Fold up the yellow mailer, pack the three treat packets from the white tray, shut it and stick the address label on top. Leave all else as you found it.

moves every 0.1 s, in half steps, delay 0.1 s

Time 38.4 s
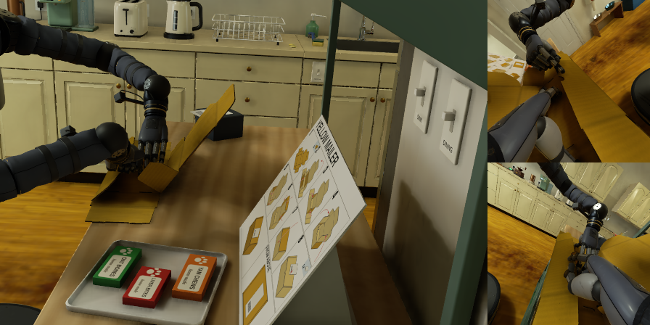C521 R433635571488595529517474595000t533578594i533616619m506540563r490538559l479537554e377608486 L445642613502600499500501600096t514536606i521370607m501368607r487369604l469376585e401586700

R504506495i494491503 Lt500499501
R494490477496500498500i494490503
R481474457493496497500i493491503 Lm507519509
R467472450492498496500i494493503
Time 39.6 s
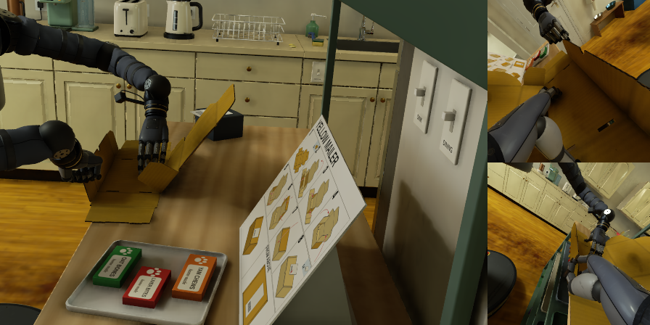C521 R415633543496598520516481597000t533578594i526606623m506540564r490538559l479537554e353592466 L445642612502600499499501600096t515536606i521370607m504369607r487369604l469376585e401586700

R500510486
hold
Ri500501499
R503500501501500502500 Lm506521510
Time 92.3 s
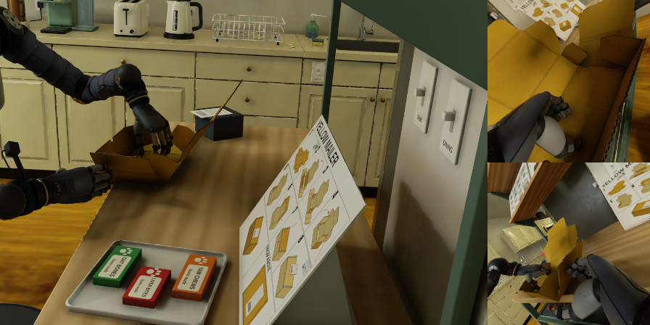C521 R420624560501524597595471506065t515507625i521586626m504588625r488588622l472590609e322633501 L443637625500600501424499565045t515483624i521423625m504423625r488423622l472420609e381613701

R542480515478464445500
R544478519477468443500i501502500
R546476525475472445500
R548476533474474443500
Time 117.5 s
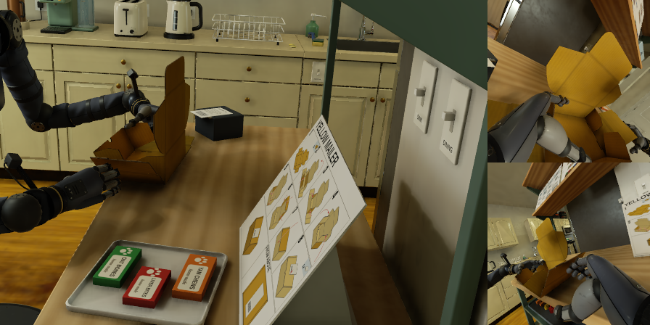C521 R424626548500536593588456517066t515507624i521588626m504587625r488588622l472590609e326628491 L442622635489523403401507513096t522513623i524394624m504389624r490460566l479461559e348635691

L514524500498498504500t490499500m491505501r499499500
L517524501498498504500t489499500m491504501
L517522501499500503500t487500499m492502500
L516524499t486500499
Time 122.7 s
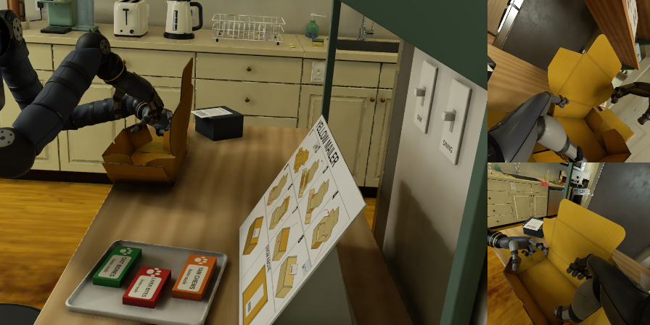C521 R440600593487595528592501538066t515507624i521588626m504587625r488588622l472590609e401592502 L446623635490523403402512513096t515512623i524394624m506394625r490460566l478461560e350636688

R510540539468488495500
R510550537468486492500 Lm492500499
R508556530470486491500
R505564518477490494500
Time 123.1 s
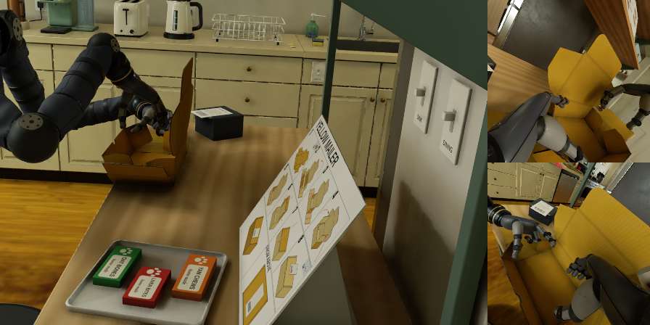C521 R442610600491600503588507547066t515507624i521588626m504587625r488588622l472590609e407590513 L446623635490523403402512513096t515512623i524394624m506394625r490460566l478461560e350636688

R503568508484494498500 Lm491499500
R504580502493498500500
R504588499e483532492
R502582499e481532489 Lr501500500
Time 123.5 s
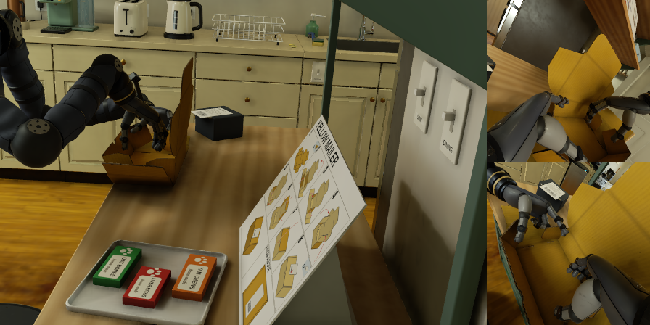C521 R442627601492600495587510548066t515507624i521588626m504587625r488588622l472590609e406596514 L446623635490523403402512513096t515512623i524394624m506393625r490460566l478461560e350636688

R503570501
R503556501
R503540501
R502532499498500501500 Lr499500500
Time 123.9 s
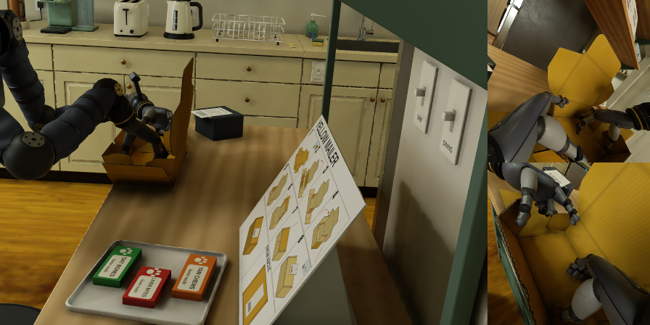C521 R442636601494600497587507548064t515507624i521586625m504586625r488588622l472590609e403601513 L446623634490523403402512513096t515512623i524394624m506393625r491459566l479461560e350636688

hold
R501530497m500502501 Lm493502500
Ri500503500m500503501 Lm493502501
Ri500504500 L510514501
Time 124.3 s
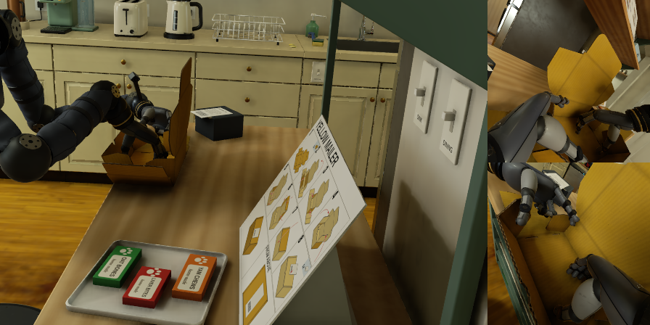C521 R442637601496600498587504548064t515507624i521585625m504585625r488588622l472590609e402601513 L445623634490523403402512513096t515512623i524394624m505393625r490460566l478461560e350636688

R501528497493500512500m500504501 L513504501
R502526499494500516500 L517490501m494501500
R503526498495500518500i501504501 L519476499
R501526497496500515500i501505501m500505502 L517462503m496501500
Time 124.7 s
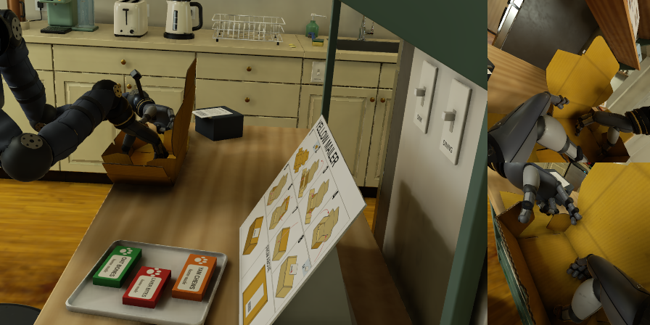C521 R442637601493600498587507548064t515507624i521585625m504585624r488588622l472590609e402601513 L447620634490523403401511513096t515512623i524394624m501394626r490460566l478461560e352635689

R498526497496500515500i501506501 L513450516m503500500
R498526497494500516500i501507500m500507502 L510448529503502501500m506499500
R499528498i501507500 L508472548518516491500m507499499
Rm500506502 L505494564533532478500
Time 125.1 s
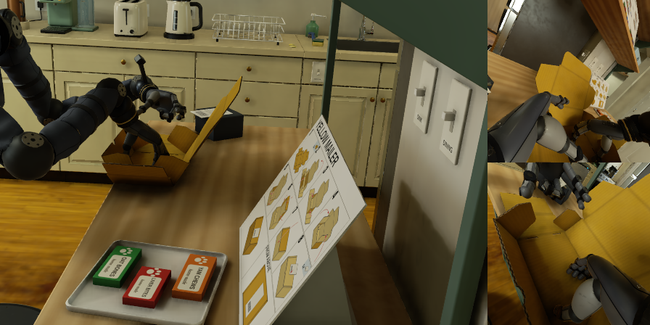C521 R442636601489599498587511549064t515507624i521586626m504586625r488588622l472590609e403600514 L448610640485529405402511518096t515512623i524394624m505394625r490460566l478461560e358630696

Ri501507500 L495502575542542472500m502500500
Ri501508500m500507502 L483502579545544470500
L472502581545542470500
Rm500508502 L469502579544542473500
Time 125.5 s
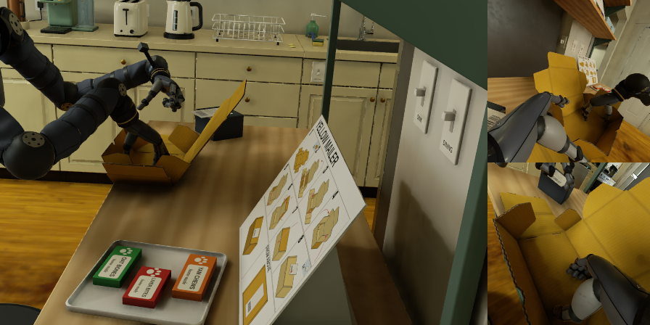C521 R442636601489599498587511549064t515507624i521585626m504586625r488588622l472590609e403600514 L443611658469562428417520553096t515512623i524394624m506394625r490460566l478461560e367618707

Ri501509499 L469500572544544473500
Rm500508502 L471500565545544470500
L476510554536542464500
Ri501509499 L478524546526542456500
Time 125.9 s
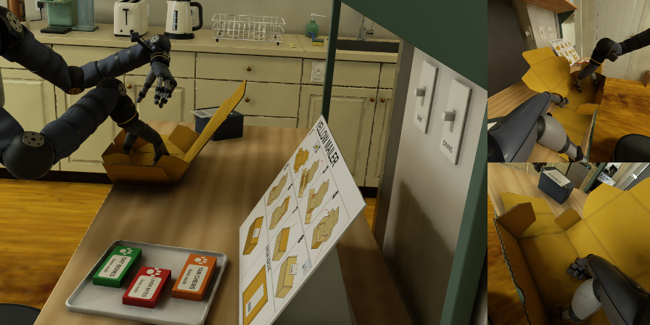C521 R442636601489599498587511549065t515507624i521587625m504586625r488588622l472590609e403600514 L436612672468586459440516579096t515512623i524394624m506394625r490460566l478461560e369609714

Rm500509503 L478536539521544452500e467490522
L481540532517542457500e461484528
Rm500510503 L491526518509526474500
Ri500502500 L500512507503510491500
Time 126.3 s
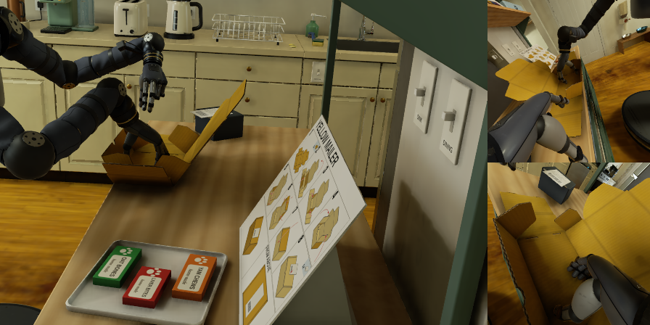C521 R442636601489599498587511549068t515507624i522593625m504586625r488588622l472590609e403600514 L431619681490597480474517595096t515512623i524394624m506394625r490460566l478461560e361606720

Ri500500501m501511503
Ri500499501
Ri500498501m501512503
Ri499497500m501513503
Ri499496500 L504502499
Ri499495500
Rm501514502
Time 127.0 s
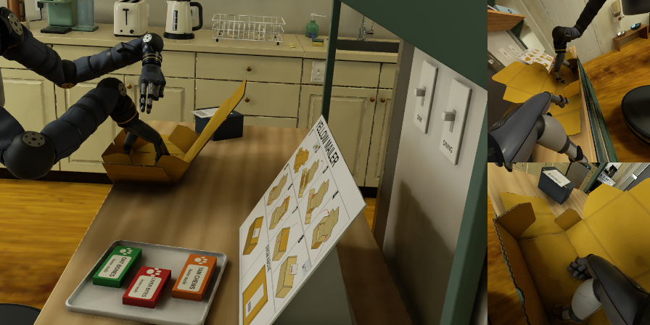C521 R443636601489599498587511548066t515507624i521590625m504585625r488588622l472590609e403600514 L431619681491598480475517595096t515512623i524394624m506394625r490460566l478461560e361606720

Ri499495500m501515502 L504502499
hold
Ri499495500m501516502
Lt505498501i500498499m500499500
Ri500496501m501517503 Lt534478502i501491496m500491499r500501505l501500501
Lt557446489i502475486m499478494r499491534l500500514
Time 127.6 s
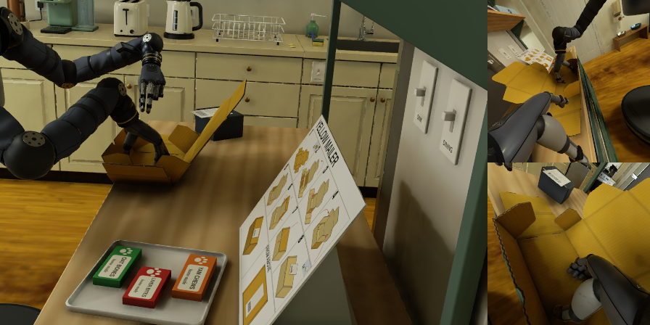C521 R442636601489599497587511548065t515507624i520587625m504586625r488588622l472590609e403600514 L431619681491598480475517595096t525508624i524393624m507391625r490460567l479461560e361606720

Rm500518502 Lt553419469i503465476m498468488r494449554l492477541
Lt516411453i502471477m498469484r492405532l481437537
Ri501497500 Lt487434462i501485485m499476483r494410502l480418510
Rm500519502 Lr497444478l487439487
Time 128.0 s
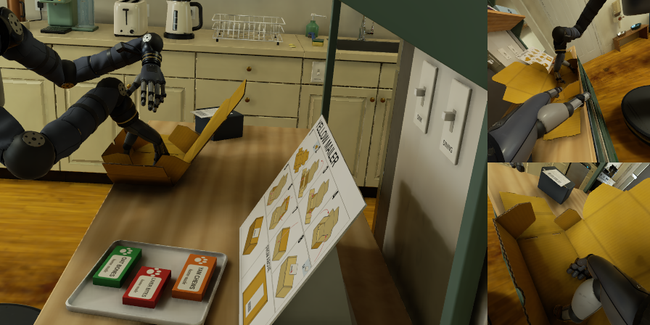C521 R442636601489599498587511548065t515507624i520587626m504586625r488588622l472590609e403600514 L431619681491598480475517595047t576421589i527359601m505357612r483391620l467422605e361606720

Lt488487492i500501500m500496496r500481485l496476485
Lt495502506i501508508m500524516r501503502l501497496
Ri500499500m501519502 Lt491511513i502517515m500580517r503552520l503523513
Ri500500499m501520502 Lt483517517i502522517m501606478r507596497l513565509
